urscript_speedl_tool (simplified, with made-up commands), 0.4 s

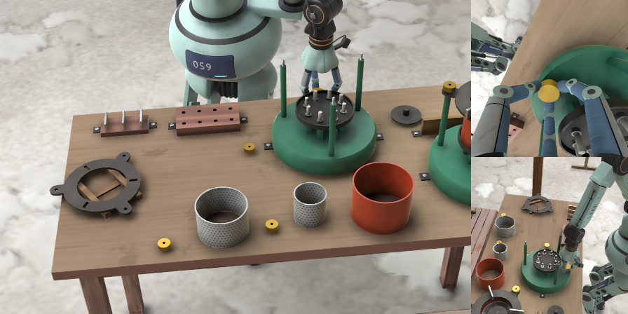R 154 1211 1630, -3 100 1, 16 1 -99, 27, tips 0 -23 145, 18 11 145, -19 11 146. Base. Camera 1289, -3 66 75, 100 5 0

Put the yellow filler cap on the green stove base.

speedl(in_tool([-0.001, 0.000, -0.001, 0.00, -0.01, 0.62]), a=5)
rq_move(233)
set_thumb([0.000, 0.000, 0.000])
set_index([0.000, 0.000, 0.000])
set_middle([0.000, 0.000, 0.000])
set_base([0.000, 0.000, 0.000])
